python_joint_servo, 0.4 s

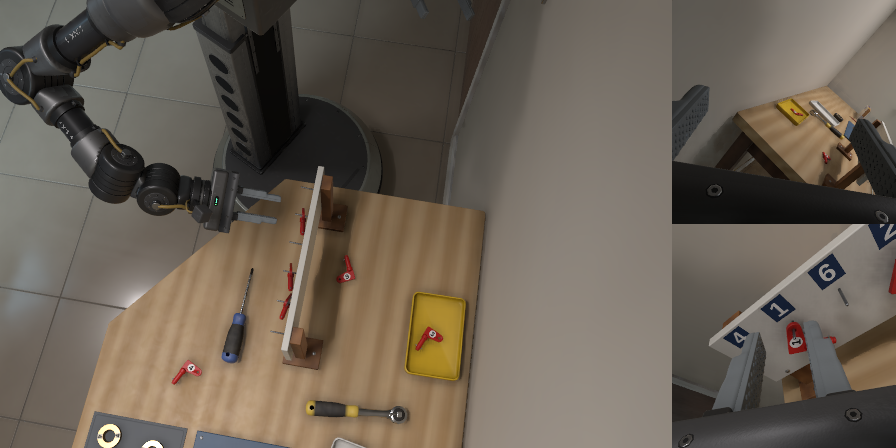R joints -50 29 32 124 -39 14 -123, 289 -363 197, 79 54 -31, 37 -81 -45, 31. L joints -44 18 2 129 -23 12 -146, 302 189 225, 83 -56 1, -52 -75 40, 110. Torso joints 885. Camera 651 -637 1325, -21 27 -94, 79 62 0
right.servo_j([-0.877, 0.514, 0.550, 2.165, -0.682, 0.241, -2.142])
right.gripper.move(0.031)
left.servo_j([-0.776, 0.308, 0.039, 2.258, -0.400, 0.208, -2.543])
left.gripper.move(0.110)
torso.move(0.885)

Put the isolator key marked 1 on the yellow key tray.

right.servo_j([-0.802, 0.477, 0.453, 2.012, -0.689, 0.356, -2.259])
